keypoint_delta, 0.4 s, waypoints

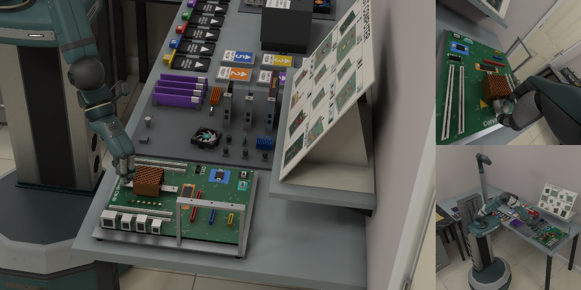R -189 983 1189, 0 100 0, 55 0 -83, 10, tips 14 30 124, 17 64 126, 7 44 70. Base. Camera 1040, 1 60 80, 100 -2 0

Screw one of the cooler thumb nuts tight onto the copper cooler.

R500500500506500492495500507t491511500i508490499m500500499 B499500499
